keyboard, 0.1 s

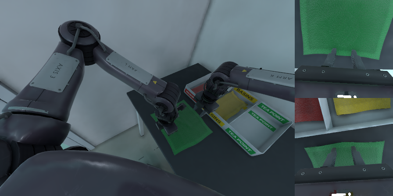R 293 548 323, 0 100 0, 45 0 -89, 40. L 97 547 222, 15 99 8, 45 0 -89, 40. Base. Camera 1409, 0 79 61, 100 0 0

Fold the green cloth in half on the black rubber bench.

R> a1 f8 L> f9
